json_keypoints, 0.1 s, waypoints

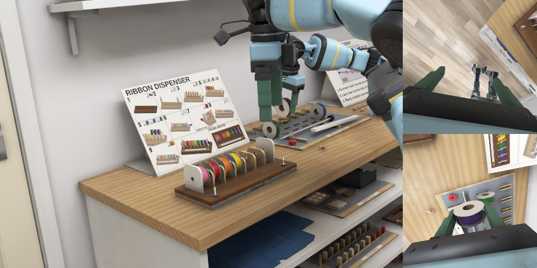R 486 -472 137, 17 -10 -98, 85 -49 20, 62. L 393 284 319, 0 0 -100, 0 -100 0, 110. Base. Camera 240 1131 523, 32 -91 -28, -95 -30 -8
{"right": {"points": [465.7, -459.7, 255.1, 451.6, -451.4, 129.3, 521.0, -491.6, 145.5]}, "left": {"points": [393.2, 283.8, 439.4, 393.3, 218.9, 319.3, 393.2, 348.9, 319.4]}, "base": [0.0, 0.0, 0.000]}

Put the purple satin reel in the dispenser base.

{"right": {"points": [474.6, -382.2, 258.4, 466.9, -377.5, 133.7, 526.5, -410.6, 148.3]}, "left": {"points": [393.0, 284.0, 439.3, 393.1, 219.0, 319.3, 393.0, 349.0, 319.4]}}
